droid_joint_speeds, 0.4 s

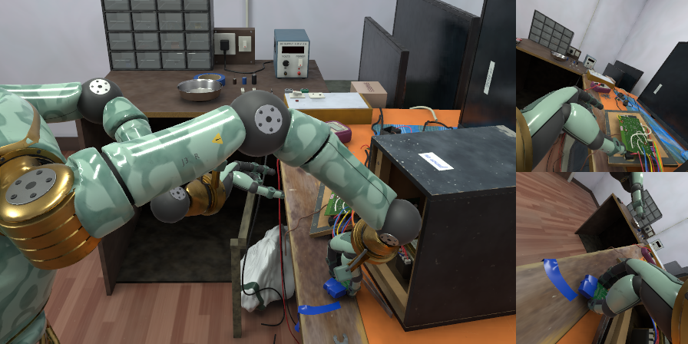R joints 109 13 -34 69 -103 69 39, 450 -290 12, 9 -3 -100, 40 92 1, 21, tips 12 22 104, 18 55 105, 4 55 105. L joints 91 -18 59 84 22 95 23, 473 -113 114, 78 -56 -27, -58 -81 -1, 45, tips 13 1 105, 13 -77 106, 5 -36 63. Torso joints 587. Camera -71 -603 517, 64 62 -47, 70 -72 0

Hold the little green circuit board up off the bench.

[0.29, -0.24, -0.03, 0.31, 0.02, -0.03, 0.13, 0.93, 0.000, 0.003, -0.001, 0.001, -0.006, 0.001, 0.000, -0.002, 0.000, 0.00, -0.01, 0.02, -0.06, 0.04, 0.01, -0.03, 0.64, 0.000, -0.019, 0.001, 0.000, 0.012, -0.001, 0.000, 0.000, 0.000, 0.000]
